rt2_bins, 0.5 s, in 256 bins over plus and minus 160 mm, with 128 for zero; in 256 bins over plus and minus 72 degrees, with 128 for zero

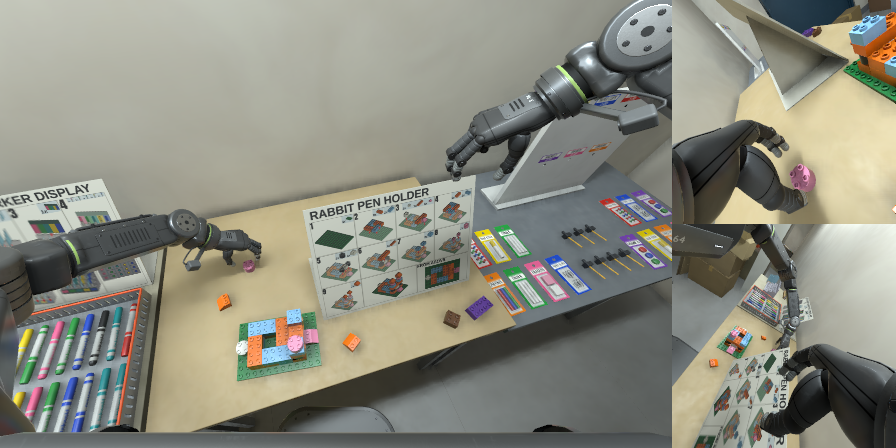R 449 -218 422, 0 0 -100, 6 100 0, 51, tips 13 8 105, 20 71 105, 6 71 105, -8 34 55, -18 33 50. L 513 251 56, -1 0 -100, -39 92 0, 52, tips 13 -7 105, 20 -71 105, 5 -72 106, -8 -34 55, -18 -33 50. Base. Head 0 52. Camera 130 0 700, 62 0 -79, 0 -100 0

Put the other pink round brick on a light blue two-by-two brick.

0 128 128 128 128 128 128 92 128 128 128 128 128 128 128 128 128 128 128 128 128 128 128 129 128 126 128 128 128 92 128 128 128 128 128 128 128 128 128 128 128 128 128 128 128 128 128 128 128 128
